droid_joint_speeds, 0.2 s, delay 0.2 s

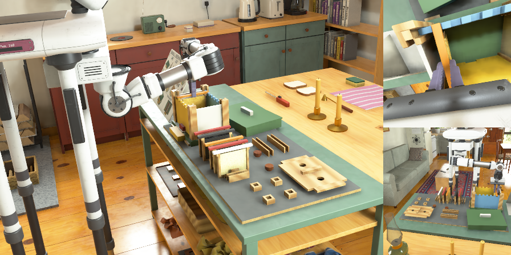R joints -2 103 -93 94 -77 86 88, 588 411 169, 0 1 -100, 13 -99 -1, 13. Torso joints 647. Base. Camera 236 -1453 807, 16 91 -39, 98 -21 -7

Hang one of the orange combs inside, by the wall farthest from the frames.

[0.00, 0.00, -0.01, 0.00, -0.01, -0.01, 0.00, 0.74, -0.001, 0.000, 0.000, 0.00]
